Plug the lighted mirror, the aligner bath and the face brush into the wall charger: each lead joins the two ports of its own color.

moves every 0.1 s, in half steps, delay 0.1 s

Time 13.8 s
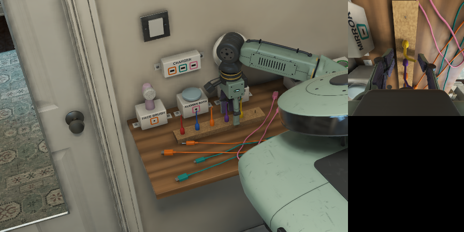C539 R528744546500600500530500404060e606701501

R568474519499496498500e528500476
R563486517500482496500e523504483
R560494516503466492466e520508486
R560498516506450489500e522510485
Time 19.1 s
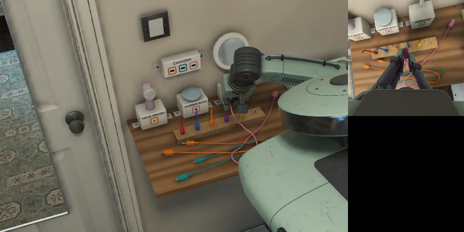C539 R516720529486588545598506520011e606696498

R420488564463482482500e380478565
R447500580472492487500e401494549
R471526574483498492500e439512535
R486554555494500496500e476526524
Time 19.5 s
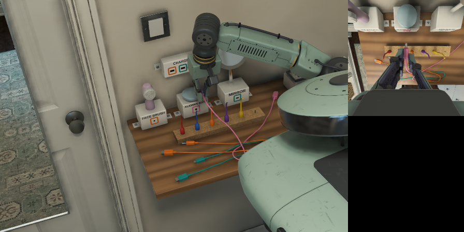C539 R500719543493598519595501530011e584693510

R499586531e509540518
R504604514e527548514
R505600502e527548511
R504574498e519534507
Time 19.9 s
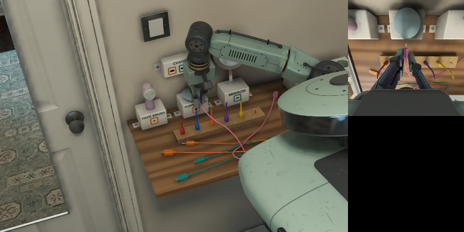C539 R499738549495598518595500530011e587702513

R501546497
R500526500
R501510502
R501504502
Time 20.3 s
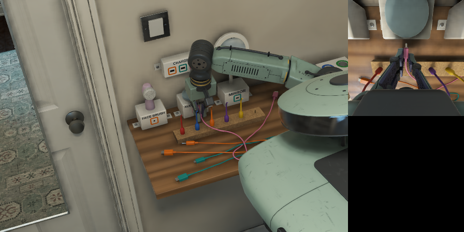C539 R499746548494598518595500530011e588705514

hold
hold
hold
R500500504
R499502507
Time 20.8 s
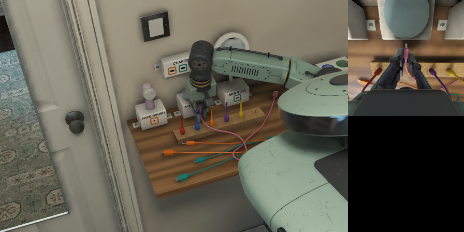C539 R500747549494598518595500530011e588706514

R498502510
R496500511
R496500511
R496500511
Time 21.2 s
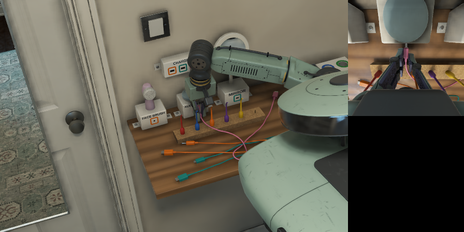C539 R499747551494598518595500530011e587706514

R497500508
R499500507
hold
hold
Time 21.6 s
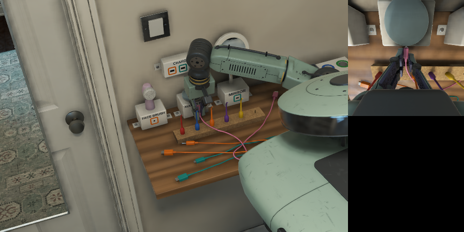C539 R499747551495598517595500530011e586706515

R498500510503500501500
R497502517
R494502520505500502500
R495502522
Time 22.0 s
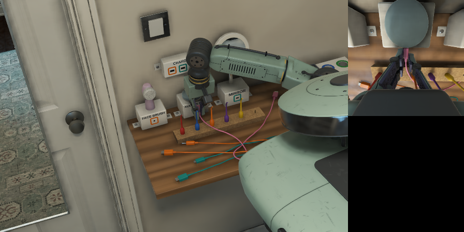C539 R498747553494598517595500531011e586707515

R495502518
R497502517505502502500
R498502510
R500500504503502501500
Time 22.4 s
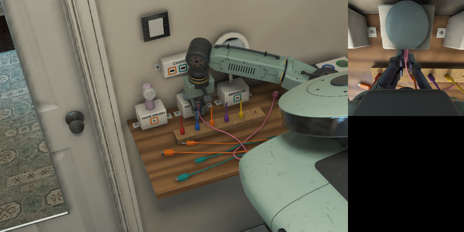C539 R498747553494598517595500531011e585707515

R501500502
R500500500
hold
hold
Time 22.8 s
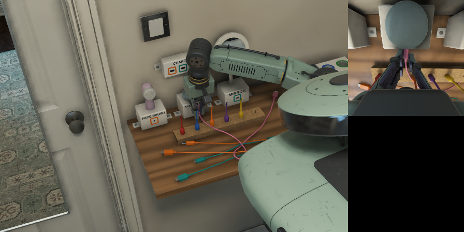C539 R498747553494598518595500530011e586707515

R501500502500500500515
hold
R500500500
Re503492496
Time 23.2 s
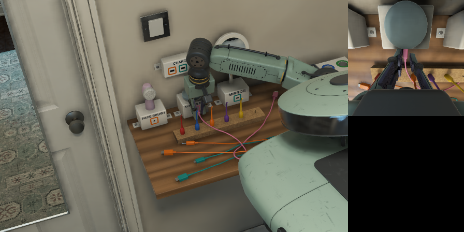C539 R498747553494598518595500530026e586707515

hold
hold
R502492499
R505476497
